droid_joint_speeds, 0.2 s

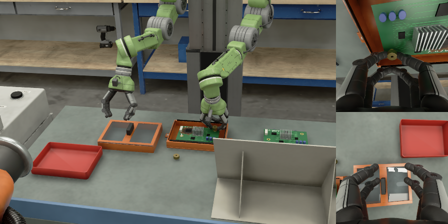R joints 11 -34 89 47 26 -88 105, 560 -289 136, 46 -9 -89, -2 -100 9, 55, tips 19 -36 146, 18 36 147, -18 36 146, -18 -36 146. L joints -19 -5 67 26 57 -139 154, 428 64 44, -34 5 -94, -15 -99 0, 15, tips 18 15 145, 18 -15 145, -18 -5 141, -18 5 141. Torso joints 802. Base. Camera 1821 212 917, -84 -20 -50, -21 98 -5

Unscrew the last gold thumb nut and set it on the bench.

[0.00, 0.00, 0.00, 0.00, 0.00, 0.00, 0.00, 0.56, 0.000, 0.000, 0.000, 0.000, 0.000, 0.000, 0.000, 0.000, 0.000, 0.000, 0.000, 0.000, 0.08, -0.10, 0.14, -0.05, 0.04, 0.16, 0.34, 1.00, 0.000, 0.000, 0.000, -0.003, -0.005, 0.005, 0.000, -0.005, 0.003, 0.000, 0.000, 0.000, 0.000, 0.000, 0.000, 0.00]
